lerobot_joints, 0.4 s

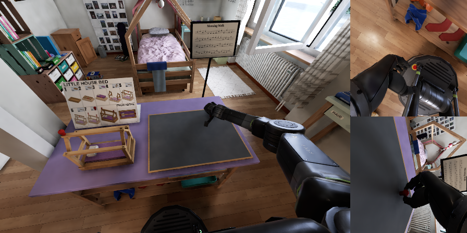R joints 62 34 -89 50 28 -23 22, 673 -353 794, 31 -45 -84, 88 46 8, 21, tips 13 29 124, 22 59 126, 4 73 125, -12 74 121, -28 75 109. L joints -33 19 -3 71 57 -31 35, 68 258 510, -6 -76 -65, -42 -57 71, 60, tips 15 -9 124, 21 -84 126, 4 -84 125, -12 -85 122, -28 -87 109. Torso joints 346. Base. Head -8 46. Camera 74 -11 1439, 68 -10 -73, -14 -99 0
{"right_j1.pos": 62.1, "right_j2.pos": 33.9, "right_j3.pos": -88.5, "right_j4.pos": 49.8, "right_j5.pos": 27.6, "right_j6.pos": -23.2, "right_j7.pos": 22.3, "right_grip.pos": 22, "right_thumb_x.pos": 13.0, "right_thumb_y.pos": 29.3, "right_thumb_z.pos": 124.4, "right_index_x.pos": 21.9, "right_index_y.pos": 58.7, "right_index_z.pos": 126.4, "right_middle_x.pos": 4.0, "right_middle_y.pos": 72.7, "right_middle_z.pos": 125.3, "right_ring_x.pos": -12.1, "right_ring_y.pos": 73.6, "right_ring_z.pos": 121.2, "right_little_x.pos": -27.9, "right_little_y.pos": 75.1, "right_little_z.pos": 109.3, "left_j1.pos": -33.2, "left_j2.pos": 18.7, "left_j3.pos": -2.9, "left_j4.pos": 70.8, "left_j5.pos": 56.7, "left_j6.pos": -31.0, "left_j7.pos": 35.3, "left_grip.pos": 63, "left_thumb_x.pos": 14.8, "left_thumb_y.pos": -9.2, "left_thumb_z.pos": 124.2, "left_index_x.pos": 21.0, "left_index_y.pos": -84.5, "left_index_z.pos": 125.7, "left_middle_x.pos": 4.1, "left_middle_y.pos": -84.2, "left_middle_z.pos": 125.4, "left_ring_x.pos": -12.4, "left_ring_y.pos": -84.9, "left_ring_z.pos": 121.6, "left_little_x.pos": -27.9, "left_little_y.pos": -86.9, "left_little_z.pos": 109.0, "t1.pos": 346.2, "forward.pos": 0.0, "left.pos": 0.0, "turn_left.pos": 0.0, "pan.pos": -8.0, "tilt.pos": 46.0}

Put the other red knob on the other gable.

{"right_j1.pos": 63.3, "right_j2.pos": 35.5, "right_j3.pos": -88.6, "right_j4.pos": 53.1, "right_j5.pos": 28.6, "right_j6.pos": -25.3, "right_j7.pos": 21.7, "right_grip.pos": 6, "right_thumb_x.pos": 17.3, "right_thumb_y.pos": 43.1, "right_thumb_z.pos": 120.9, "right_index_x.pos": 20.6, "right_index_y.pos": 46.7, "right_index_z.pos": 122.0, "right_middle_x.pos": 4.1, "right_middle_y.pos": 72.8, "right_middle_z.pos": 125.3, "right_ring_x.pos": -12.5, "right_ring_y.pos": 74.2, "right_ring_z.pos": 121.4, "right_little_x.pos": -27.8, "right_little_y.pos": 75.3, "right_little_z.pos": 109.3, "left_j1.pos": -33.2, "left_j2.pos": 18.8, "left_j3.pos": -2.9, "left_j4.pos": 70.8, "left_j5.pos": 56.7, "left_j6.pos": -31.0, "left_j7.pos": 35.3, "left_grip.pos": 63, "left_thumb_x.pos": 14.8, "left_thumb_y.pos": -8.9, "left_thumb_z.pos": 124.2, "left_index_x.pos": 21.0, "left_index_y.pos": -84.3, "left_index_z.pos": 125.6, "left_middle_x.pos": 4.1, "left_middle_y.pos": -84.0, "left_middle_z.pos": 125.4, "left_ring_x.pos": -12.5, "left_ring_y.pos": -84.7, "left_ring_z.pos": 121.6, "left_little_x.pos": -27.9, "left_little_y.pos": -86.9, "left_little_z.pos": 109.0, "t1.pos": 346.1, "forward.pos": 0.0, "left.pos": 0.0, "turn_left.pos": 0.0, "pan.pos": -8.0, "tilt.pos": 45.9}
